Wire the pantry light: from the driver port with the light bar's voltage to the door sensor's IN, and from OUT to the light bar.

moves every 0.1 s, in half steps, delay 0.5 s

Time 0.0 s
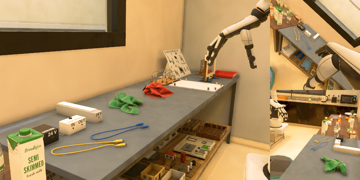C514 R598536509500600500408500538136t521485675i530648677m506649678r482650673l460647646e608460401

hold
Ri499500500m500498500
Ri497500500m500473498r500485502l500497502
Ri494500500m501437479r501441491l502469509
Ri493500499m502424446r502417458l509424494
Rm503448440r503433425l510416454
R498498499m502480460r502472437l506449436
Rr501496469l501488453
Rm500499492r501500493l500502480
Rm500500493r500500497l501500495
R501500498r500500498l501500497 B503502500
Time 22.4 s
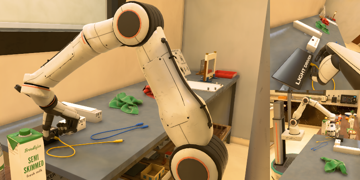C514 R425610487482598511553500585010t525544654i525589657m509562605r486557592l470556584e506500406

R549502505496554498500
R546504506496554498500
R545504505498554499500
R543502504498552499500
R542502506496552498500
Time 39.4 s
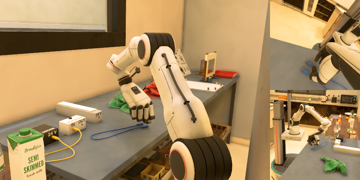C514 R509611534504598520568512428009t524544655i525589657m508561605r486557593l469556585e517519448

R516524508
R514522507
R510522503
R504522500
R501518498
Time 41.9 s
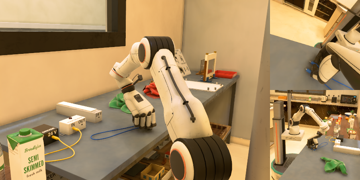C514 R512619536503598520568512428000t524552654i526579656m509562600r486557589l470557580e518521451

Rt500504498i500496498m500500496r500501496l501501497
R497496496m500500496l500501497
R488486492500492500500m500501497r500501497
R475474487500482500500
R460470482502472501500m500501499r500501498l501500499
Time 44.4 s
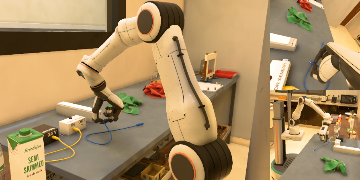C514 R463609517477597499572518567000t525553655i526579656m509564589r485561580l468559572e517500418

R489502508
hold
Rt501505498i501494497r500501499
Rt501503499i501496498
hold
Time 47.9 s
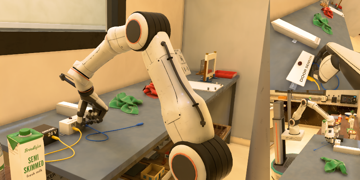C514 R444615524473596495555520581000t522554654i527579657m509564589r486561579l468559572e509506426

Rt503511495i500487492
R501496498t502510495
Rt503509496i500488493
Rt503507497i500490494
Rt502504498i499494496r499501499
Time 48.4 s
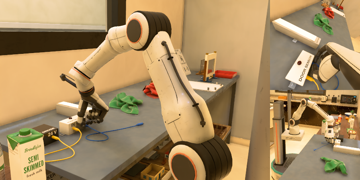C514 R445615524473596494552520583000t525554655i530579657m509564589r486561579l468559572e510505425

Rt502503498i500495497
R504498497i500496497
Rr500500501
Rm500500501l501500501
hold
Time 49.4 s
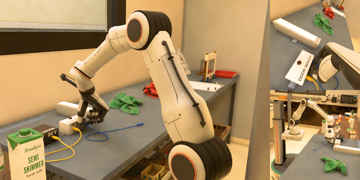C514 R445615524473596494552520583000t526553655i526578656m509564589r486561580l469559573e510505425

Rt500498500i500502500
Rt500497500i499503500
Rt500495500i499506500m500499501r500499501l500499501
Rt499495500i499507500m500499507r500498506l501498505
Rt499496500m500498510r500500506l500499505
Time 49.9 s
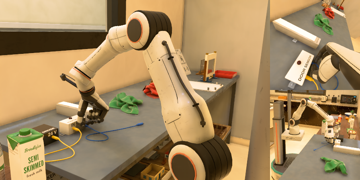C514 R445615524473596494552520583000t526552655i526579656m509564590r486561580l469559573e510505425

Rm500499510r500499506l501499505
Ri500501500m500500503r500500505l500500504
Rm500500503r500500503
R501496498m500500503r500500503l501500502
R504482497l501500502
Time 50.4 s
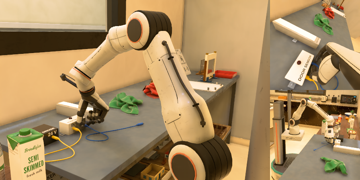C514 R445615524473596494552520583008t525546655i525587656m509562597r486560585l469557577e510505425

R509462496m500501503r500499502
R522442496501510498500l500499502
R538430497501522498500r500499501
R555446503502536496500r500499501l501499501
R566474511503548495500r500499501l501499501
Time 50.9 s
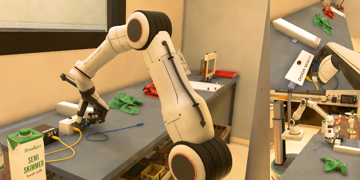C514 R446612524473596494552520583009t525544655i525589656m509561603r486559591l469557582e511504424

R568494517503554495500r500499501
R562500518501554494500r500499501
R559502517499556493500
R555504515499556493500
R554506514499556493500
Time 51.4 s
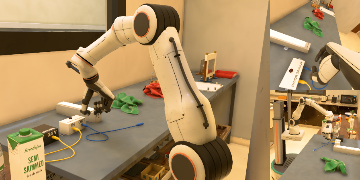C514 R457600525474597503572517568010t525544655i525589656m509562605r486558593l470556584e515501421

R554506517499556493500
R552504517499556493500
R553504516498556495500
R554504517496556494500
R556504517496554494500
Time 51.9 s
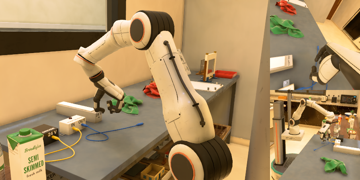C514 R474601531485598515597512518010t525544655i525589656m509562605r486557594l470555585e511506428

R557506520496556494500
R562508520496556495500
R565518522496554495500
R565528522496552495500
R544544516496540498500
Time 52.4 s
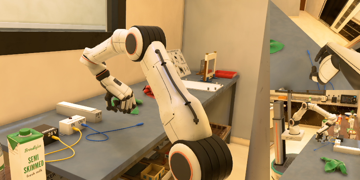C514 R487601536497598518596508473010t525544655i525589656m509562605r486557594l470555585e508517441

R520552506496524498500
R505538498499510497500
R503516499
R503500499
hold
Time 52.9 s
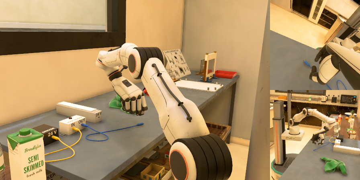C514 R502607541508599513573503432010t525544655i525589656m509562605r486557594l470555585e510534457

hold
R512506506499502502500
R522516514
R522526514
R511528505
R504524502
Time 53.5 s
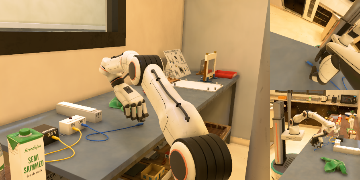C514 R503613542510599512570502429010t525544655i525589656m509562605r486557594l470555585e510537459

R503514499
R501506498
hold
hold
Rt500502500i500498501
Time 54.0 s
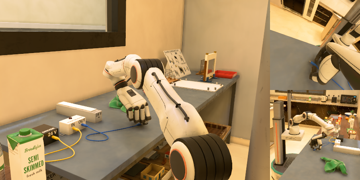C514 R507619544509599511569502428010t525544655i525589656m509562605r486557594l470555585e511541462

Rt500505500i500496501
Ri500496500
Ri501495500
Rt500503500i501495500
hold
Rt500503500i500496500
Rt500499500i500499500
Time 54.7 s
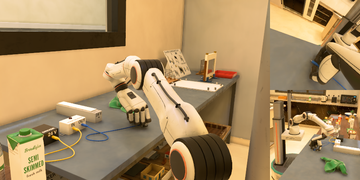C514 R507620544509599511569502428004t525549655i525585656m509562605r486557594l470555585e512541462

Rt500502498i500497498m500500498r500500498l501501498
Rt501506497i501494497m500499495r500500496l501501496
R501498498t501507497i501493497r500500496
R501486498t501508497i501493497m500500495r500500496l501501496
R501476498i501493497m500500495r500500496l501501497
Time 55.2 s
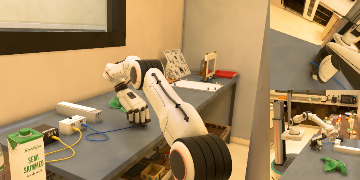C514 R507620545509599512569502428000t525551655i526580656m509562605r486557594l470555585e512541462

R502464496m500500496r500501496l501501497
R502462496t501508497m500500496r500501496l500500497
R501474498m500500496r500501496l500500497
Ri502492497m500500496r500501496l500501497
Rm500501496r499501496l500501497
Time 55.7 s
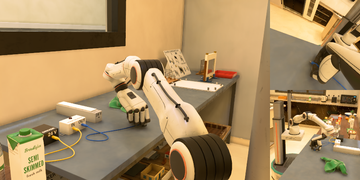C514 R507619545509599512569502428000t525552654i526579656m509562599r486557588l470557579e512541462

hold
Rt501508497i501492496m500502498r499502498l500501498
R498492495500496500500
R494482490500488500500
R486474484500476500500
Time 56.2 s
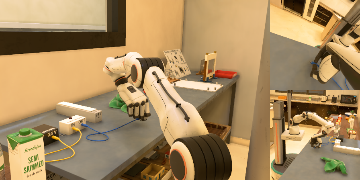C514 R507613545509599512569502428000t525553654i527579656m509562592r486558582l470558574e512540462

R480472478501466498500
R475478474501458498500
R471486474500452500500
R469492473500450500500
R470496476501450498500
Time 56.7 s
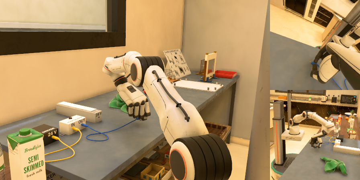C514 R506611544508599512574502433000t524553654i527579657m509564589r485560580l469559572e511534458

R472496481503452499500
R470498485503452499500
R471498487500450500500
R471498492500450500500
R469498495503450499500
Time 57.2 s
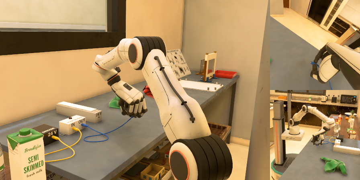C514 R498608537503599514595502470000t524553654i527579657m509564589r485560580l469559572e510518443

R468500497503452499500
R466502501502450501500
R465502507502452501500
R462504512502452501500
R460506518502450501500
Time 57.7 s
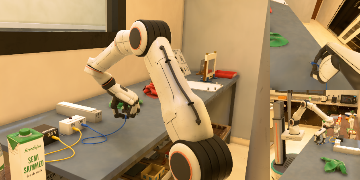C514 R489608535496599515599501517000t524553654i527579657m509564589r485560580l469559572e512508432

R458510526502450501500
R457514536502454501500
R459516542502462501500
R464516540504474502500
R473510531503484504500
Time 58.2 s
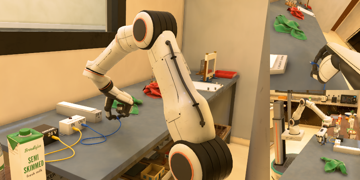C514 R477610537490599512577500564000t524553654i527579657m509564589r485560580l469559572e515504427

R485502521
R495496511
R498498504502500501500
hold
hold
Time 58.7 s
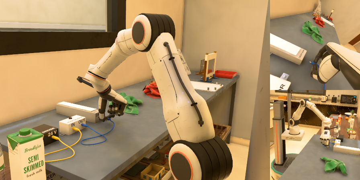C514 R466615546487599508553501584000t524553654i527579657m509564589r485560580l469559572e513508431

hold
R496498503500506500500
R492498507500512500500
R492500507
R494500504
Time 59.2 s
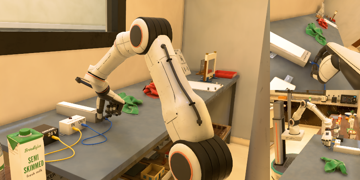C514 R465615548486599508553500585000t524553654i527579657m509564589r485560580l469559572e512508433

R496498503t503508497i501492495r500501499
R497496501
R497498501
R497498501
R497498501
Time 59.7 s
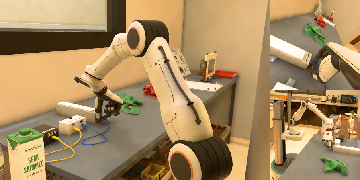C514 R463615549486599509558500582000t524553654i527579657m509564589r485560580l469559572e510511434

hold
hold
Rt503510496i502490495r500501500l500500501
Rt503516493i503485491m500500501r500500501
R497498501501502498500t504519491i504483489
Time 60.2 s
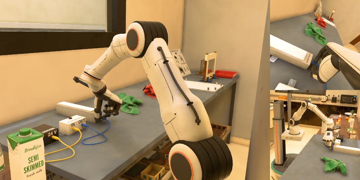C514 R462615550486599509557500582000t524552654i526578656m509564589r486561579l469559572e509511435

R496498500t504519491i504482489l501500500
R494498499500502500500m500500499r500501499
R492498503
R489500503500502500500
R487498503500504500500
R485498503
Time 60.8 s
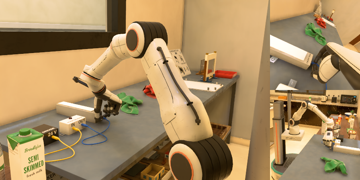C514 R462615550487599510558500581000t524554654i526578656m509564590r486561580l468559573e509512435

R482498504500502500500
R482498504500502500500
R487500503
hold
hold
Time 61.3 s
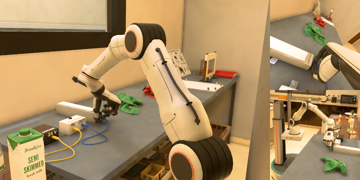C514 R461615550487599510561500579000t523554654i526578656m509564589r486561580l469559572e508513436

R498498499500494500500t506515493i503484491
R506498496500490500500t506513494i503486492
Rt506511495i503487493
Rt504510496i502489494
R501498498
Rt503509496
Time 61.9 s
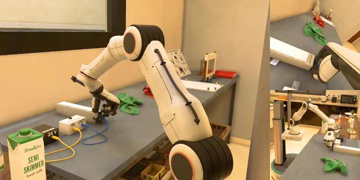C514 R460615551486599510560500580000t523554654i526578656m509564589r486561580l469559572e507513436

Ri502490495
Ri502491495
R502500496
Rt503508496
Rt503508497
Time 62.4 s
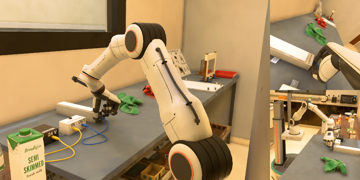C514 R461615550486599509558500581000t525553654i526578656m509564589r486561580l469559572e508512436

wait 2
Rt501504498i500496498
R503498499t500500499i500499500
Rt500499500i500501500
Rt500499500i500502500
Rt500499500i500503500
